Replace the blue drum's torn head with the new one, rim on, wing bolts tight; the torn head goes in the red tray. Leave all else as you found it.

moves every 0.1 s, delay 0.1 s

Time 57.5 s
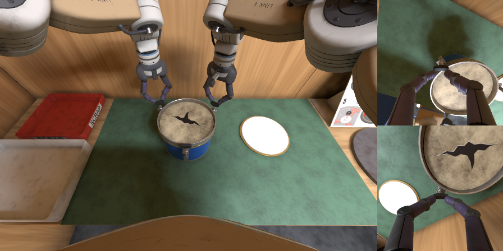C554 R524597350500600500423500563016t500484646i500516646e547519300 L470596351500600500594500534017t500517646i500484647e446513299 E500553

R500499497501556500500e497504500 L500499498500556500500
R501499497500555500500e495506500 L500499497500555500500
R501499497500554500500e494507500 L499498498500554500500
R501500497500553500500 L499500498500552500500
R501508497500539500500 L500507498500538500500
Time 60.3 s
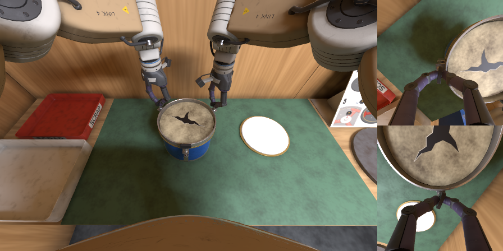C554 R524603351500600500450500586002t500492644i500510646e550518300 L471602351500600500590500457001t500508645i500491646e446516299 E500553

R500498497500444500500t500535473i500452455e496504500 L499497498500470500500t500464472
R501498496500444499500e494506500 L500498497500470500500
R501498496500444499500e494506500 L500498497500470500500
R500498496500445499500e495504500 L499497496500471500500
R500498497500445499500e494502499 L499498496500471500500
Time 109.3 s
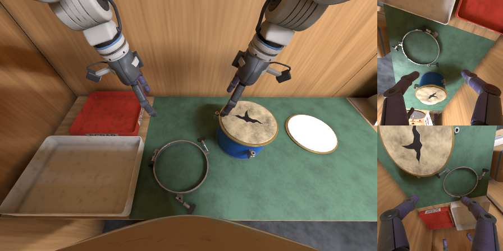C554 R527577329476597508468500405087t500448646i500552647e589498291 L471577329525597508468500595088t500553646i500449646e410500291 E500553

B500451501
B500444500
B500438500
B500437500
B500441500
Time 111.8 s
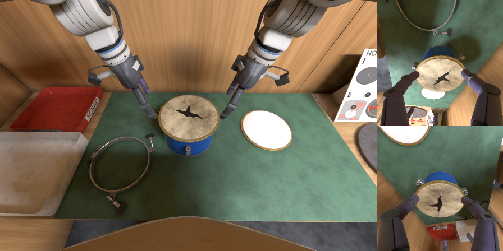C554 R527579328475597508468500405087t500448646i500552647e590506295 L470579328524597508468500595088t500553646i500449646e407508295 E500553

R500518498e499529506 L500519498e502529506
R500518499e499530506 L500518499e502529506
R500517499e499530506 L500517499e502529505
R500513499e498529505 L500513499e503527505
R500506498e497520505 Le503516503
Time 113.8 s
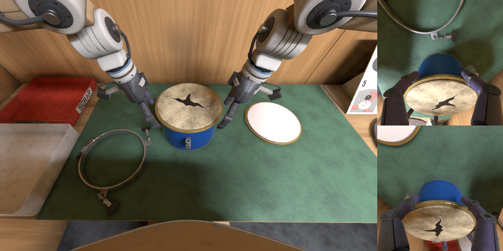C554 R526588327476597508468500405087t500448646i500552647e591513297 L471588327524597508468500595088t500553646i500449646e407514297 E500553

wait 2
L500499498
R501500499 L501500498
hold
R500499499
L500498499
hold
R498498499 L501498499
R495498500501501500500 L504498500
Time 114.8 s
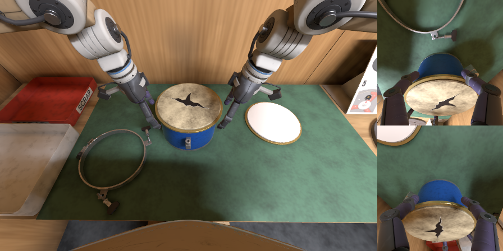C554 R526588327476597508468500405087t500448646i500552647e591513297 L472588327524597508468500595088t500553646i500449646e407514297 E500553

R492498501 L506498501500500499500
R492498501 L506498502
R494498501 L504499501
R496498500 L503499500500500500500
hold
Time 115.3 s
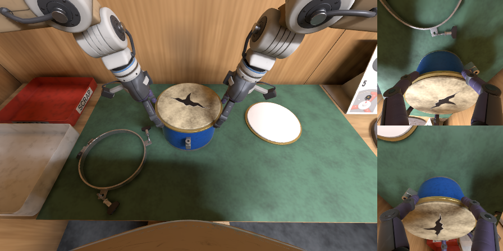C554 R523588328476597509467500406088t500448646i500552647e588513298 L474588328525597508467500595089t500553646i500448646e409514297 E500553

hold
R498494500t500509500 L502493499t500490500
R498488500t500515500 L502488499t500495500i500502500
R498483499 L502483499t500493501i500507501
R497482499t500510500i500499500 L503481499e504485495
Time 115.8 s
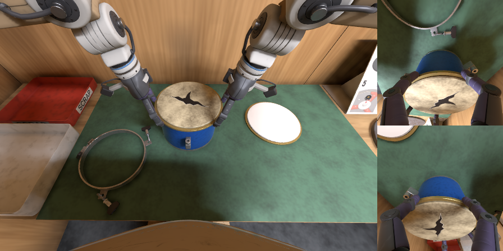C554 R523586328476597509467501406087t500451646i500554646e588512298 L474586328524597508467500594088t500552646i500447646e410513297 E500553

R497482505i500499500 L503482505e508482494
R497484512500499501500e490488497 L503484513i500506500e512486496
R497490525t500498500i500495501e483489499 L503490526
R497495537t500499500i500493501e474495503 L503494538
R498498542t500501500i500493501 L503498543
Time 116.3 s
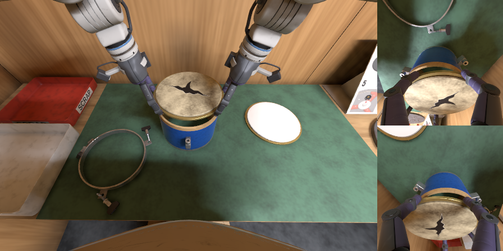C554 R523579334476597509466500406088t500452646i500556646e584506296 L474579334524597508467501594087t500552646i500449647e414506295 E500553

R498498541 L503499540
R498497530 L503498530
R498498519 L503497519
R498498510 L503497510
R497498504 L503498504
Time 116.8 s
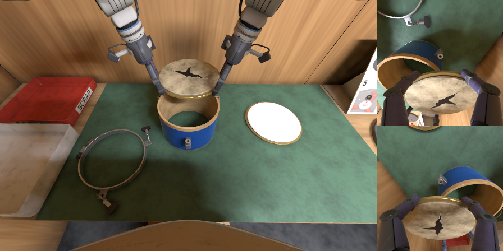C554 R523578352476597508467499406087t500449646i500553647e569507298 L474578352525597507467501594087t500552646i500449646e429508297 E500553

hold
L502499498
hold
hold
hold
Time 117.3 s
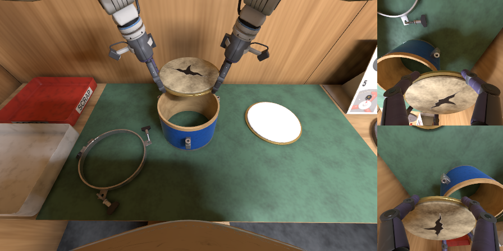C554 R523578354476597509467500406088t500448646i500552647e568508298 L474578354524597508467500594087t500552646i500449646e431508298 E500553

B500507501
B500519502
B500533504
B500544506
B500553507
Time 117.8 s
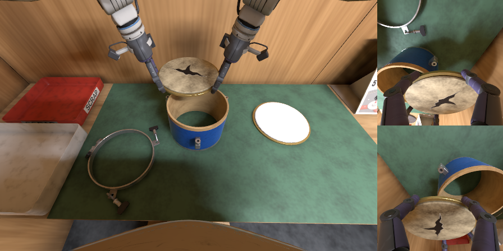C554 R522578354476597509467500406088t500448646i500552647e568508298 L473578354524597508467500594087t500552646i500449646e432508298 E500553

B500559508
B500563508
B500561508
B500557508
B500551507
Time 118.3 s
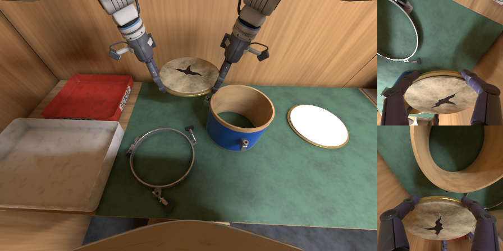C554 R523578354476597509467500406088t500448646i500552647e571508298 L474578354525597508467500594087t500552646i500449646e435508298 E500553

B500540505
B500526504
R502499498 B500513503
B502510508
B505518523
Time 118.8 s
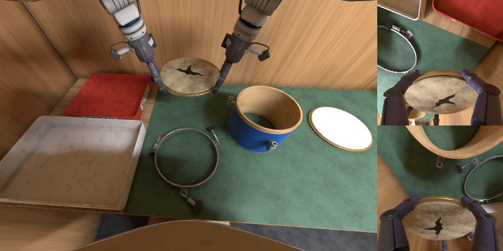C554 R524578354476597509467500406088t500448646i500552647e569508298 L474578354524597508467500594087t500552646i500449646e433508298 E500553

B509531540
B512542554
B513547560
B512548561
B511542553
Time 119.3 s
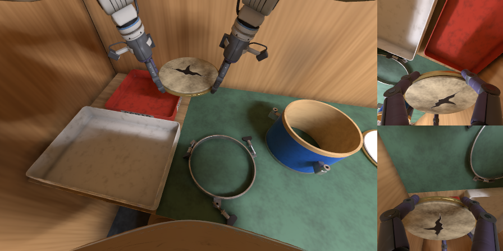C554 R523578354476597509467500406087t500448646i500552647e571508295 L473578354525597508467501594087t500552646i500449646e435508298 E500553

B509532541
B505517522
hold
hold
hold
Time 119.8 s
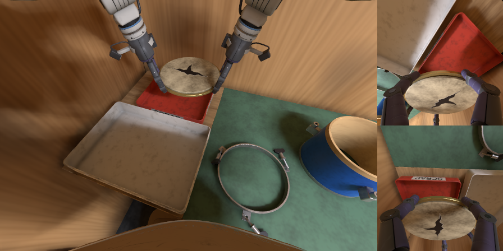C554 R524578354476597509467500406088t500448646i500552647e569507298 L475578354524597508467500594087t500552646i500449646e432508298 E500553

hold
hold
hold
hold
R493508503501501501500 L498509505501502500500
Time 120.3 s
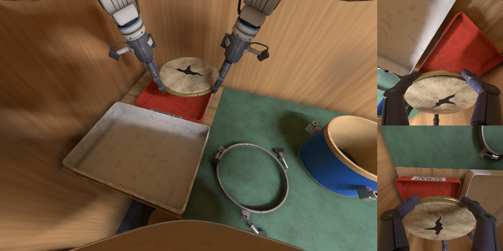C554 R523578354476597509467500406088t500448646i500552647e568508298 L474578354524597508467500594087t500552646i500449646e431508298 E500553

R487519509502502501500 L492519513502503499500
R481530516503502500500 L486530521502504499500
R477536520503503500500 L482536527503505499500
R476539520503504500500 L482539528504505500500
R478539518504504500500 L484539525504505500500
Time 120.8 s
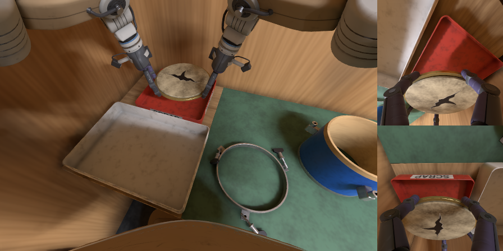C554 R516592362477596513462503408087t500448646i500552647e558517301 L466592365526596510472498596087t500552646i500449646e433517301 E500553

R485537512 L490536515
R491535505503500501500 L496534507502502500500
R495531500502500501500 L501531501
R498528498 L503528498
R498520497 L503521496
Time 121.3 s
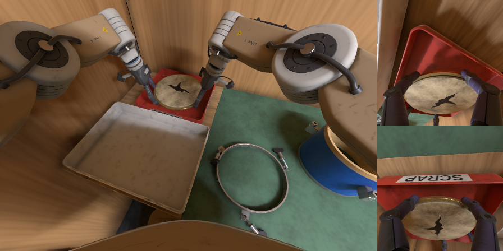C554 R511611368477596516458505409088t500448646i500552647e546534301 L462611372525596511475495597087t500552646i500449646e439535303 E500553

R498514496 L503514496501501499500
R498506496 L503506496
R498502496 L503502496
R498501496
hold
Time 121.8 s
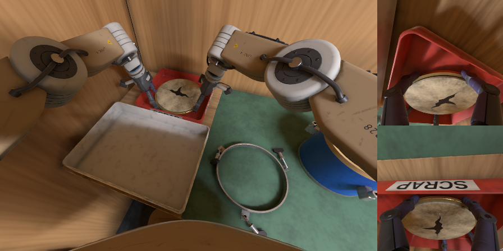C554 R511617368477596517458506409088t500448646i500552647e545539301 L462617372526596512475495597087t500552646i500449646e439540304 E500553

hold
R500501495t500504500 L501499495t500494500i500504501
R502500494t500501500i500499500 L499498494t500498500i500501501
R503495494t500498500i500502500 L498494494t500502500i500497500
R503488494t500496500i500503500 L498487494t500504500i500495500
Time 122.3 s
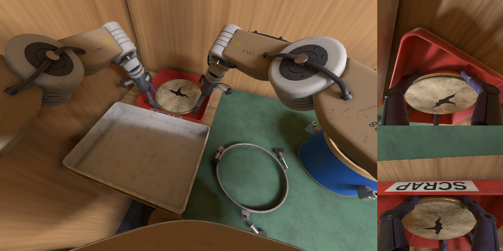C554 R511617367477596516459505409087t500448646i500552647e546539301 L461617372526596512475495597086t500552646i500449647e438539304 E500553

R503476493i500503500 L498476493t500504500
R503468490 L498468491
R503464486 L499464485
R502465480 L499465479
R502469471 L499469471
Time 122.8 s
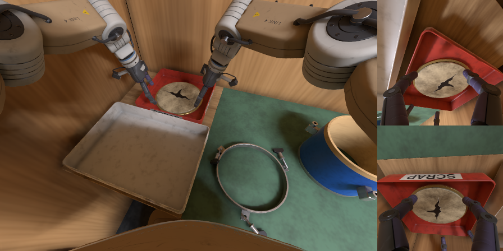C554 R512603364477596517459507409094t500444646i500555647e554527302 L461603368526596512476494597095t500556646i500445647e431527303 E500553

R502472464 L499472464
R501473462 L499473462
R501475465 L499475464
R501481473 L500481472t500499500
R501488481 L501488481
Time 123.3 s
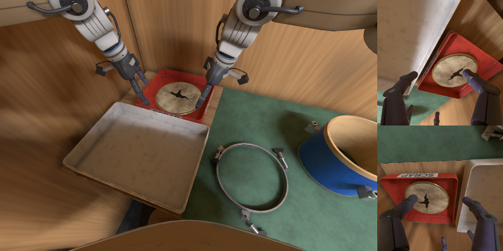C554 R512588347477596518459507409094t500444646i500555647e570515301 L461588351526596513476493597095t500556646i500445647e412514298 E500553

R501494489 L500494489
R501497494 L500496494
R500498497
hold
hold
hold
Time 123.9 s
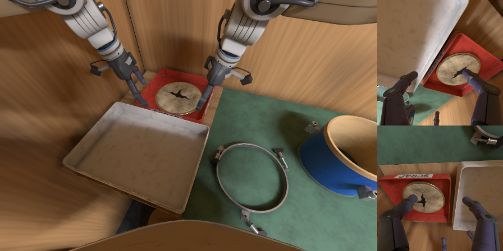C554 R512586343477596517459506409094t500444646i500555647e573512300 L460586347526596512476495597094t500555646i500445647e408511296 E500553

hold
hold
R500499498 L500499498
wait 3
Lt500501500i500499500
Lt500506501i500494501
Lt500513501i500488501
Lt500515500i500484500
Lt500512499i500488499
hold
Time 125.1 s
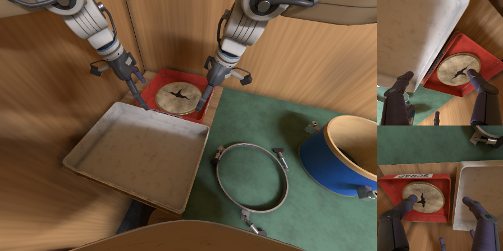C554 R512586343477596517459506409094t500444646i500555647e573513300 L460586347526596512476495597119t500568647i500432648e408511296 E500553

hold
hold
hold
Rt500499500i500501500
Rt500494501i500506501
Rt500488501i500513501
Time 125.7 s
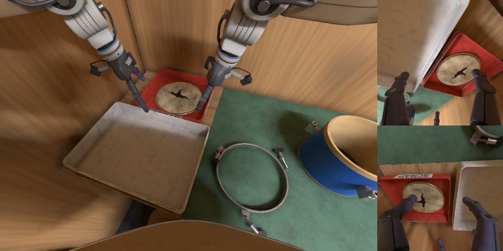C554 R512586343477596517459506409096t500443646i500555647e573513300 L460586347526596512476495597126t500574646i500426647e408511296 E500553

Rt500485500i500516500
Rt500488499i500512499
hold
hold
hold
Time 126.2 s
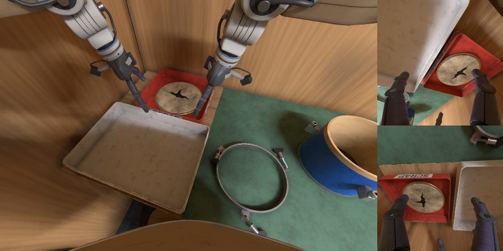C554 R512586343477596517459506409126t500425646i500574647e573513300 L460586347526596512476495597126t500574646i500426647e408511296 E500553

hold
R505497500499497498500t500512500i500488500 L502497499499502503500t500488500i500511500
R511495502498493495500t500513500 L505496499499504505500
R517494503497489493500t500511500i500489500 L508494499498506507500t500490499i500510499
R520494504497487492500t500507500i500490500e482489496 L509493499498507509500t500493499i500510499
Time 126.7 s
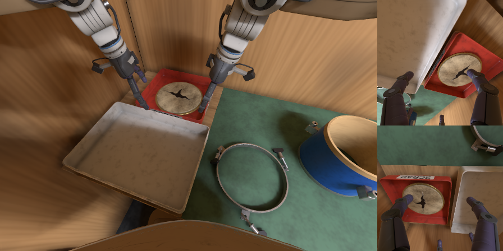C554 R515585344480597513466506406109t500437646i500562647e571511300 L461585347522597509480495598110t500563646i500437647e412510297 E500553

R521493505496486491500t500505500i500489500e478487493 L510493499497507510500t500494500i500511500
R521493504496486491500t500505500i500489500 L509493499497507510500t500494500i500512500
R521493504496487491500t500506500i500489500 L509493499498508510500t500494500i500512499
R519494504497488491500t500507500i500489495 L509493499498507509500t500493500i500512495
R515494503498490493500t500508500i500489491 L507495499498506507500t500493500i500512489
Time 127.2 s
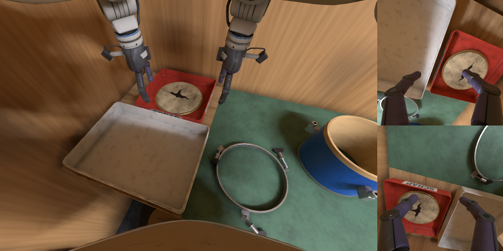C554 R526582347494600502491502400083t500447646i500546647e561506297 L466582348506600502495498600082t500553646i500454646e433506297 E500553

R510496501499493495500t500508499i500487485 L505496498499504504500t500492500i500513486
R505498499t500508496i500490488 L502497498500502503500t500492496
R502498498500499499500t500508492i500497493 Lt500492492i500503494e507500498
R501499498t500508490i500499498 Lt500492489i500501498
Rt500511489i500499499 Lt500489489i500501499
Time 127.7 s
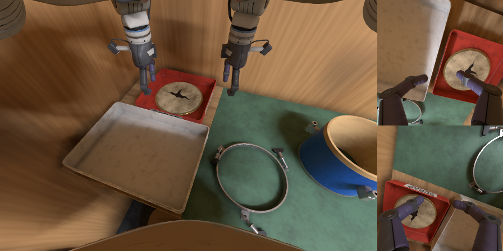C554 R530581348499600500500500400054t500460640i500531631e554506296 L467581348499600500500500600054t500540640i500469631e446507295 E500553

Rt500513497i500488496 Lt500487497i500512496
Rt500497504i500499500 Lt500503504i500501500
Rt500497500 Lt500503500
Rt500499494 Lt500501494
R500499497t500504494i500499500 L499499497t500495495i500503499
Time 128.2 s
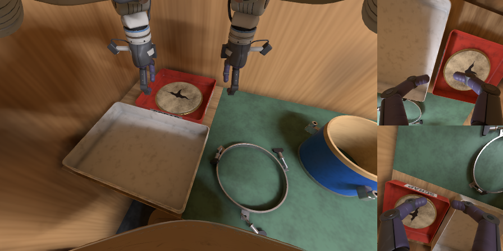C554 R530581348499600500500500400045t500467635i500528630e554506296 L467581348499600500500500600045t500534635i500472630e445506295 E500553

Rt500510496i500484493 L499500496t500489497i500517493
Rt500499500i500501500 Lt500500499i500499500
Rt500498500 Lt500503499i500493502
hold
Rt500499499
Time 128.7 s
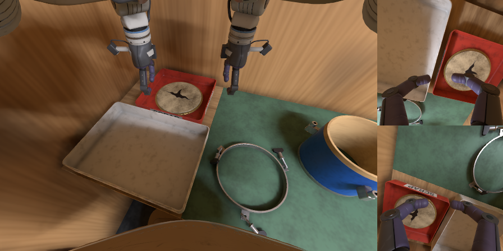C554 R530581348499600500500500400041t500470631i500527630e554506296 L467581348499600500500500600040t500530630i500473630e445506295 E500553

Li500498501 B499497497
B494487488
B488473475
R506499495500500500500 B483461465
B480455459
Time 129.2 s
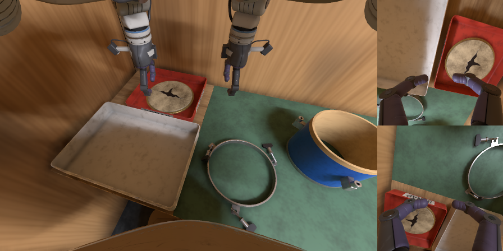C554 R531581348500600500500500400044t500469630i500529630e554506297 L468581347500600500500500600044t500531630i500470631e443506294 E500553

B480454458
B481458461
B485467469
B491480481
L495500499 B497490492
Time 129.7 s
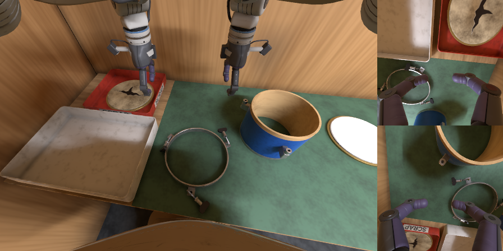C554 R530581348500600500500500400044t500469630i500529630e551506297 L467581348499600500500500600044t500531630i500470631e442506296 E500553

B499488494
B499477489
B498464483
B498454477
B497446473
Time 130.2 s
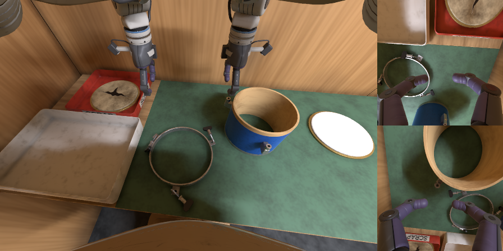C554 R531581348500600500500500400044t500469630i500529630e552506296 L468581347500600500500500600044t500531630i500470631e443506294 E500553

B497440470
B496437468
B496437468
B497443471
B497448474
